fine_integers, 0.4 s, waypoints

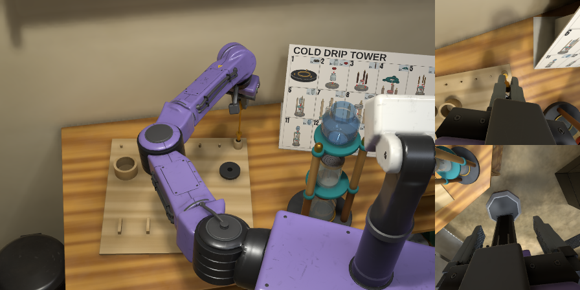R 342 -108 409, 0 0 -100, 0 -100 0, 94. L 687 362 184, 34 -2 -94, -4 -100 0, 12. Base. Camera -529 100 1377, 65 17 -74, 28 -96 2
34233,-10849,40856,-31414,21,1,9400,68711,36165,18387,30840,-668,5372,1190,0,0,0

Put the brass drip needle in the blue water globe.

34185,-10887,40866,-31412,19,-16,9400,66479,32909,34044,30828,-654,5407,764,-1,0,3
